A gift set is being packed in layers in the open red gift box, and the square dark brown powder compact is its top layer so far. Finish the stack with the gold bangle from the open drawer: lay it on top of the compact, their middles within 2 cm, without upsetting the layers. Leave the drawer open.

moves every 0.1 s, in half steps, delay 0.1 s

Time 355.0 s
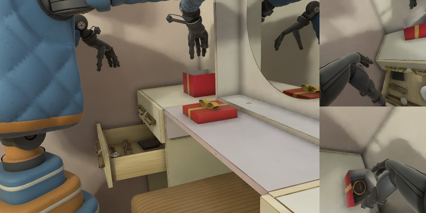C515 R539527561499600502549499587086t517496623i528598625m506598625r487540566e525469461 L441534572508600496449501414096t517513622i529394623m506393625r482393621e372543545

hold
hold
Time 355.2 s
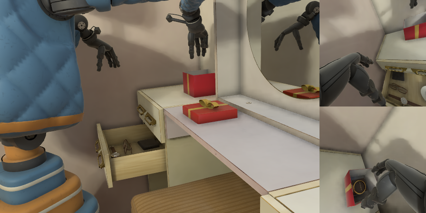C515 R539527561499600502549499587086t517496623i528598625m506598625r487540566e526469460 L441534572508600496449501414096t517513622i529394623m506393625r482393621e372543545

hold
hold
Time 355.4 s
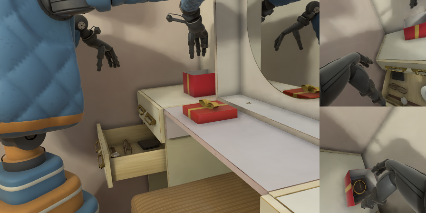C515 R539527561499600502549499587086t517496623i528598625m506598625r487540566e526469460 L441534572508600496449501414096t517513622i529394623m506393625r482393621e372543545

hold
hold
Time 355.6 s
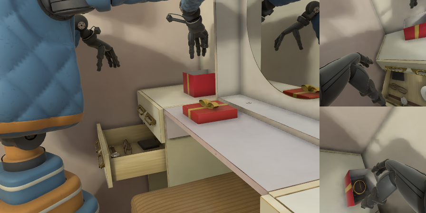C515 R539527561499600502549499587086t517496623i528598625m506598625r487540566e526469460 L441534572508600497449501414096t517513622i529394623m506393625r482393621e372543545

hold
hold
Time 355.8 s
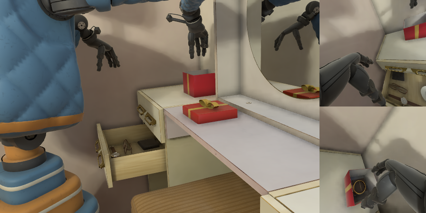C515 R539527561499600502549499587086t517496623i528598625m506598625r487540566e526469460 L441534572508600497449501414096t517513622i529394623m506393625r482393621e372543545

hold
hold
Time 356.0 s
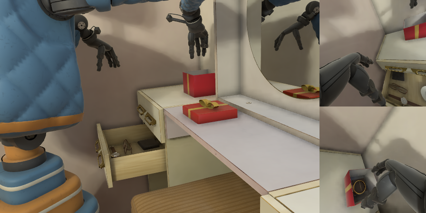C515 R539527561499600502549499587086t517496623i528598625m506598625r487540566e526469460 L441534572508600497449501414096t517513622i529394623m506393625r482393621e372543545

done
